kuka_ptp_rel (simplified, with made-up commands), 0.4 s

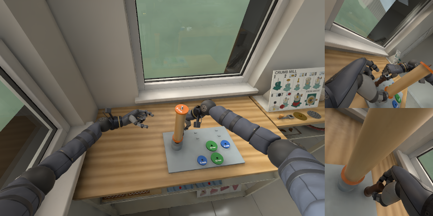R joints 52 33 -65 71 81 -51 -36, 606 -141 94, 0 0 -100, 50 87 0, 12, tips 15 27 124, 15 64 125, 7 44 65, -9 41 58, -21 41 52. L joints 40 28 -51 61 139 -49 -17, 586 48 191, -34 -93 -17, -94 34 0, 43, tips 15 -7 124, 15 -86 125, 6 -44 74, -10 -40 66, -21 -39 60. Torso joints 771. Base. Camera 132 -4 726, 71 -3 -70, -5 -100 0

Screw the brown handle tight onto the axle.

R: PTP_REL {A1 5.36, A2 3.97, A3 3.58, A4 5.45, A5 7.80, A6 -12.01, A7 -7.92}
R: GRIP(0.0)
R: SET_middle({middle_x 0.1, middle_y 1.0, middle_z -2.0})
R: SET_ring({ring_x -0.8, ring_y 1.1, ring_z -1.5})
L: GRIP(42.9)
